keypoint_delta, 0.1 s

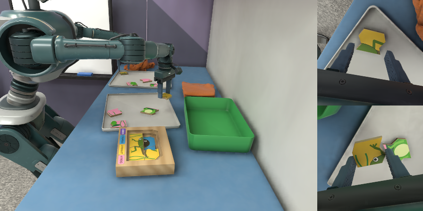R 38 412 1039, 0 100 0, -57 0 -82, 57. L -234 449 1604, 0 100 -1, 91 0 41, 59. Base. Camera 498, 1 42 91, 100 -3 0

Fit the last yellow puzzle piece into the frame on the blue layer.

R500500500494500493504500507 L500504500500501499500501500
